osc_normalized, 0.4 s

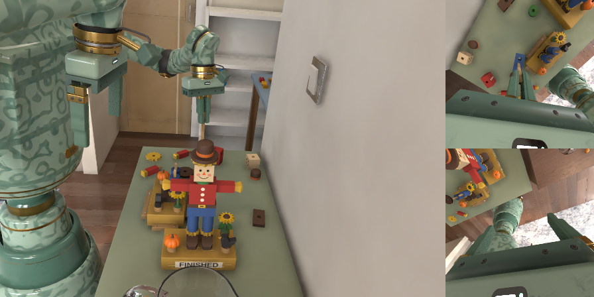R 361 -243 394, -9 0 -100, 0 -100 0, 110. L 473 155 246, 8 -11 -99, -80 -60 0, 6. Base. Camera 604 -717 635, -7 88 -48, 99 12 8

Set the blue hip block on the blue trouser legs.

[0.000, 0.000, 0.000, 0.000, 0.000, 0.000, -1.00, -0.142, -0.277, 0.242, 0.003, -0.007, -0.619, 1.00, 0.000, 0.000, 0.000]
